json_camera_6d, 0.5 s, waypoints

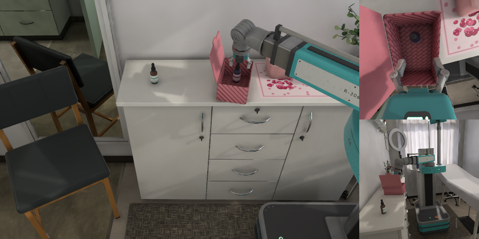R 241 -217 1296, 11 44 89, 97 17 -20, 56. Camera 890, -2 -71 -71
{"arm": {"position": [0.241, -0.217, 1.296], "rotation": [0.239, -0.883, 0.404, 0.965, 0.172, -0.197], "gripper": 0.056}}

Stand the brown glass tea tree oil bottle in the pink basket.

{"arm": {"position": [0.207, -0.139, 1.219], "rotation": [0.238, -0.883, 0.406, 0.965, 0.168, -0.200], "gripper": 0.060}}
